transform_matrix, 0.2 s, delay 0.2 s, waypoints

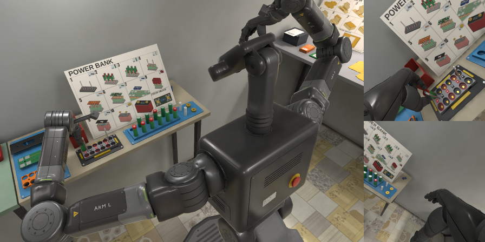R 360 -298 339, 0 0 -100, 100 0 0, 96, tips 15 -12 123, 21 106 124, 4 106 125, -13 107 122, -28 104 102. L 544 387 73, 0 0 -100, -98 18 0, 5, tips 15 -33 124, 16 -61 125, 7 -45 63, -10 -43 56, -22 -42 51. Base. Camera -220 412 761, 62 -40 -67, -56 -83 -2
right matrix: -0.001 1.000 -0.001 0.360 1.000 0.001 0.002 -0.298 0.002 -0.001 -1.000 0.339; gripper: 0.096; thumb: 0.015 -0.012 0.123; index: 0.021 0.106 0.124; middle: 0.004 0.106 0.125; ring: -0.013 0.107 0.122; little: -0.028 0.104 0.102
left matrix: -0.176 -0.984 0.001 0.544 -0.984 0.176 -0.002 0.387 0.002 -0.002 -1.000 0.073; gripper: 0.005; thumb: 0.015 -0.033 0.124; index: 0.016 -0.061 0.125; middle: 0.007 -0.045 0.063; ring: -0.010 -0.043 0.056; little: -0.022 -0.042 0.051
base: 0.000 0.000 0.000

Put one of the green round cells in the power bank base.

right matrix: 0.000 1.000 -0.002 0.360 1.000 0.000 0.001 -0.298 0.001 -0.002 -1.000 0.339
left matrix: -0.175 -0.984 0.001 0.544 -0.984 0.175 -0.001 0.388 0.001 -0.001 -1.000 0.077; gripper: 0.008; thumb: 0.015 -0.031 0.124; index: 0.016 -0.062 0.125
